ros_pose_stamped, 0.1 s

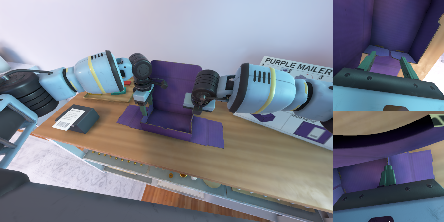R 565 -76 80, 35 -3 -94, -12 -99 -1, 0. L 562 152 81, -1 0 -100, -99 12 1, 68. Base. Head 8 48. Camera 202 10 472, 66 9 -74, 13 -99 0
right_pose: {position: {x: 0.5654, y: -0.0760, z: 0.0804}, orientation: {x: 0.982, y: -0.060, z: 0.176, w: 0.006}}
right_gripper: {position: 0.0000}
left_pose: {position: {x: 0.5621, y: 0.1518, z: 0.0811}, orientation: {x: 0.663, y: -0.748, z: -0.002, w: 0.001}}
left_gripper: {position: 0.0684}
base: {forward: 0.0000, left: 0.0000, turn_left: 0.000}
head: {pan: 0.132, tilt: 0.839}

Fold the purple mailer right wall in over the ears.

right_pose: {position: {x: 0.5668, y: -0.0777, z: 0.0755}, orientation: {x: 0.983, y: -0.060, z: 0.172, w: 0.011}}
left_pose: {position: {x: 0.5600, y: 0.1525, z: 0.0630}, orientation: {x: 0.663, y: -0.748, z: -0.003, w: 0.001}}
left_gripper: {position: 0.0650}
